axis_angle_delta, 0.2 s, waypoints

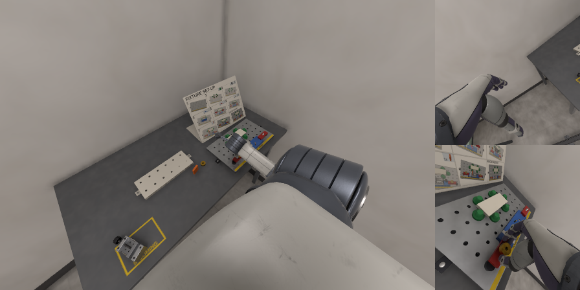R 364 -482 68, 0 0 -100, 20 -98 0, 31, tips 13 22 124, 24 68 125, 6 68 124, -10 41 56, -22 42 51. L 333 512 483, 0 0 -100, -100 0 0, 96, tips 15 12 123, 21 -106 124, 4 -106 125, -13 -107 122, -28 -104 102. Base. Head -45 50. Camera 106 -53 720, 45 -45 -77, -71 -71 0

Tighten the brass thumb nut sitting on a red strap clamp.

right position: -0.2 -0.1 0.0; rotation: 0.00 0.00 1.00 30.0; gripper: 3.2; thumb: 0.0 -0.1 0.0; index: 0.0 0.2 0.0; middle: 0.0 0.2 0.0; ring: 0.0 -0.1 0.2; little: 0.0 -0.2 0.2
left position: -0.1 -0.1 0.1; rotation: 0.81 -0.59 -0.05 0.1
head: 0.1 0.0
